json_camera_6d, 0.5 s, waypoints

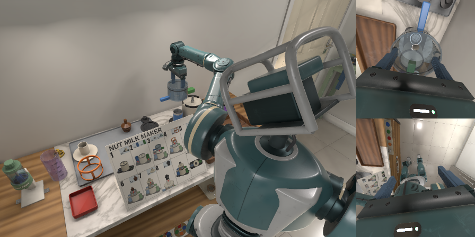R 531 -77 611, 0 79 62, 75 41 -52, 110. L -2 -187 1193, 1 79 62, -51 -53 68, 89. Base. Camera 1734, 0 -79 -62
{"right": {"position": [0.531, -0.077, 0.611], "rotation": [0.662, -0.461, 0.591, 0.750, 0.408, -0.521], "gripper": 0.110}, "left": {"position": [-0.002, -0.187, 1.193], "rotation": [-0.859, 0.319, -0.401, -0.512, -0.527, 0.678], "gripper": 0.089}, "base": [0.000, 0.000, 0.000]}

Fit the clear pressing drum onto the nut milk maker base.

{"right": {"position": [0.531, -0.077, 0.611], "rotation": [0.662, -0.461, 0.591, 0.750, 0.409, -0.521], "gripper": 0.110}, "left": {"position": [0.082, -0.217, 1.234], "rotation": [-0.855, 0.330, -0.401, -0.519, -0.526, 0.674], "gripper": 0.093}, "base": [0.000, 0.000, 0.000]}
